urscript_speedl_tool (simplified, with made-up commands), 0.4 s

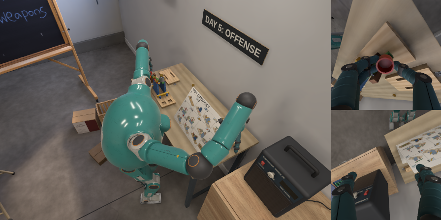R 302 775 521, 0 100 0, -9 0 100, 126, tips 0 -75 146, 12 74 147, -12 74 147. L -146 1120 1450, 20 90 -39, 36 30 88, 27, tips 0 23 145, 12 -22 146, -12 -22 146. Base. Camera 1204, 0 75 66, 100 1 0

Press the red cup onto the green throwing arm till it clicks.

right: speedl(in_tool([0.000, 0.000, 0.000, 0.00, 0.00, 0.00]), a=5)
right: rq_move(0)
right: set_thumb([0.000, 0.000, 0.000])
right: set_index([0.000, 0.000, 0.000])
right: set_middle([0.000, 0.000, 0.000])
left: speedl(in_tool([0.000, 0.000, -0.001, 0.00, 0.00, 0.00]), a=5)
left: rq_move(230)
left: set_thumb([0.000, 0.000, 0.000])
left: set_index([0.000, 0.000, 0.000])
left: set_middle([0.000, 0.000, 0.000])
set_base([0.000, 0.000, 0.000])
